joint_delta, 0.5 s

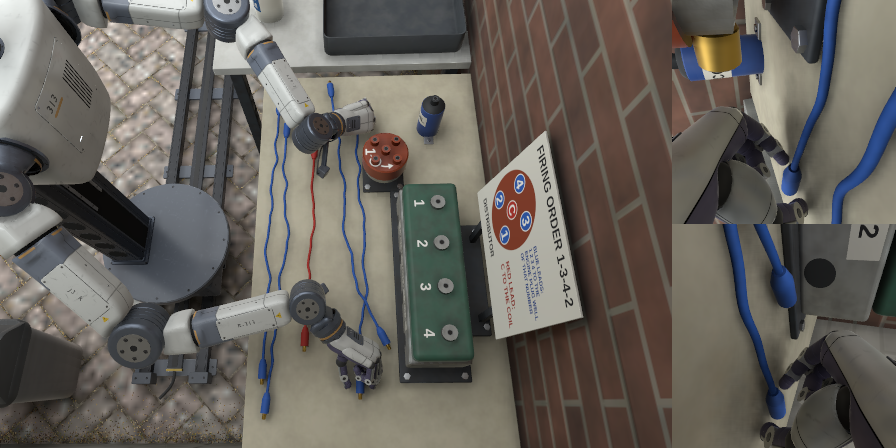R joints 42 38 -36 70 -4 -67 8, 682 -504 14, -2 -76 -65, 100 -3 0, 22, tips 14 21 124, 15 72 125, 6 43 75, -10 40 66, -22 39 60. L joints 77 8 -104 62 29 -90 50, 686 151 13, 0 77 -64, -100 0 0, 22, tips 15 -21 124, 15 -72 125, 6 -44 74, -10 -40 66, -21 -39 60. Torso joints 622. Base. Camera 666 -543 1031, -3 36 -93, 100 0 -3

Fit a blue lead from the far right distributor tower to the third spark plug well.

R499497499494497506503499t500500500i500500500m500500500r500500500l500500500 L495497499492498505501499t501500501i501499501m500500500l501500499 B500500500
